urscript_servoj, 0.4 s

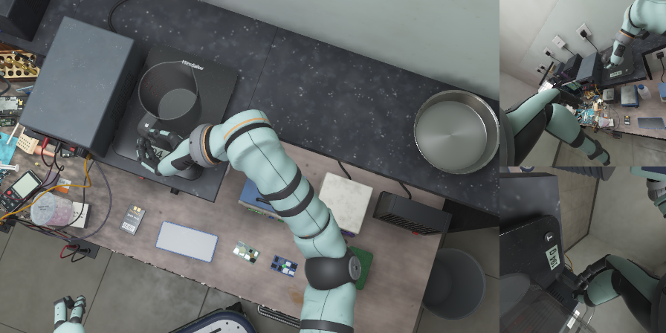R joints 55 45 -7 81 123 -99 -87, 588 -225 1304, 82 34 -46, -47 86 -21, 5, tips 11 30 104, 18 48 105, 4 47 106. L joints 141 38 -80 95 -110 109 -128, 339 -60 1447, 0 0 -100, -100 0 0, 81, tips 13 10 103, 18 -89 104, 3 -89 105. Torso joints 400. Camera 340 -293 2208, 15 -7 -99, -43 -90 0
servoj([0.9674, 0.7934, -0.1222, 1.4072, 2.1544, -1.7196, -1.5229]) # right
rq_move(240) # right
set_thumb([0.011, 0.030, 0.104]) # right
set_index([0.018, 0.048, 0.105]) # right
set_middle([0.004, 0.047, 0.106]) # right
servoj([2.4535, 0.6601, -1.3964, 1.6541, -1.9135, 1.9056, -2.2265]) # left
rq_move(0) # left
set_thumb([0.013, 0.010, 0.103]) # left
set_index([0.018, -0.089, 0.104]) # left
set_middle([0.003, -0.089, 0.105]) # left
set_torso([0.400])

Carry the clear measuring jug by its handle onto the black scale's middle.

servoj([0.9676, 0.7951, -0.1223, 1.4074, 2.1551, -1.7213, -1.5226]) # right
rq_move(235) # right
set_thumb([0.011, 0.029, 0.104]) # right
set_index([0.018, 0.049, 0.105]) # right
set_middle([0.004, 0.048, 0.106]) # right
